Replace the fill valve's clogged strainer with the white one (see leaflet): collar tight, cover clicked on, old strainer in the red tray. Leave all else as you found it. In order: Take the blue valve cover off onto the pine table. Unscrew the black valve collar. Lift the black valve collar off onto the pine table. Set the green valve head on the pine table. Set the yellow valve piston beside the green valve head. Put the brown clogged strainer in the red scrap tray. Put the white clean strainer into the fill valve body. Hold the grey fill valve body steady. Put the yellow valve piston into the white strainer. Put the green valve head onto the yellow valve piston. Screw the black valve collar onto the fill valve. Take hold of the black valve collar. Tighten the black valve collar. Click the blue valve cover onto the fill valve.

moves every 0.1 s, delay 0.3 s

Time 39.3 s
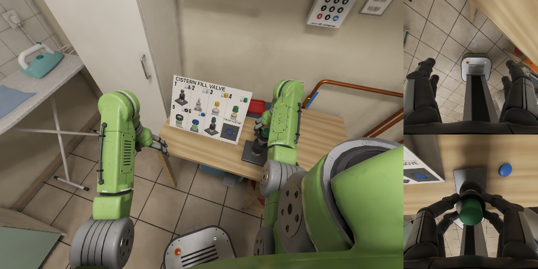C556 R572663358500600500593500462038t519473646i518527646m482528646r482473646e550609284 L447643325500600500596500528126t518574647i518426647m482426647r482574647e446608252

R499499498500526500500t500494500i500505500m500505500r500494500
R499499499500548500500t499493500i500507500m500506500
R499499499500558500500t499495500
R499499499500559500500i500503500
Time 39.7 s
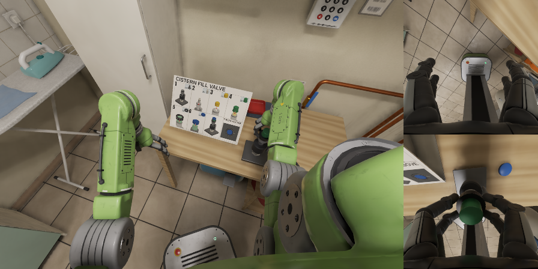C556 R572663359500600500591500459043t520471646i518530646m482530646r482470646e550609285 L447643325500600500596500528126t518574647i518426647m482426647r482574647e447608253

R500499499500559500500
R500499499500559500500
R500499499500560500500
R500499499500560500500
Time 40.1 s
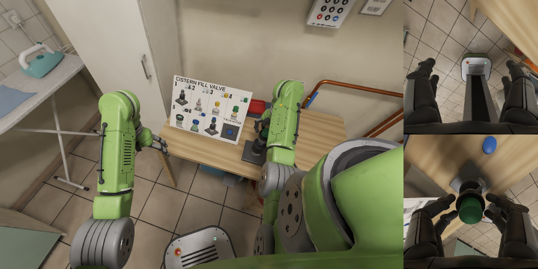C556 R572663359500600500536500407055t519465646i518536646m482535646r482465646e550613286 L447643325500600500596500528126t518574647i518426647m482426647r482574647e447608253

R500500499500560500500
R500499499500560500500
R499499499500559500500
R499499499500559500500
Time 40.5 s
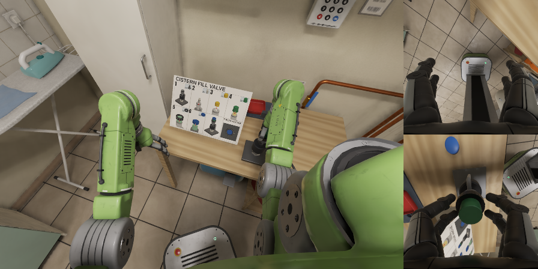C556 R572663359500600500440500420056t519465646i518536646m482536646r482465646e551619287 L447643325500600500596500528126t518574647i518426647m482426647r482574647e447608253

R499499499500559500500e501503501
R500499499500560500500
R500500498500560500500e500501502
R500499498500559500500e500499501
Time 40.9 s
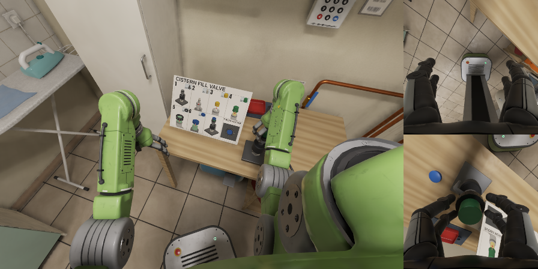C556 R572663359500600500400500496056t519465646i518536646m482536646r482465646e551622288 L447643325500600500596500528126t518574647i518426647m482426647r482574647e447608253

R499499499500559500500e500499500
R499499499501560500500e500500500
R500499499501560500500e500500500
R500499499500556500500
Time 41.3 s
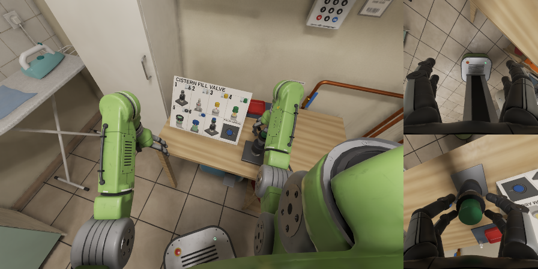C556 R572664359500600500435500576056t519465646i518536646m482536646r482465646e551624288 L447644325500600500596500528126t518574647i518426647m482426647r482574647e447609253

R499499498500535500500e500502501
hold
hold
hold
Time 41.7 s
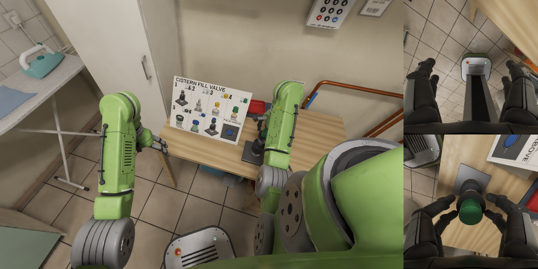C556 R572664359500600500512500599056t519465646i518536646m482536646r482465646e551624288 L447644325500600500596500528126t518574647i518426647m482426647r482574647e447609253

R500499499500501500500t500504500i500495500m500495500r500504500
R500499499500502500500i500490500
Ri500495500r500504500
Rt500504500i500495500m500496500r500504500
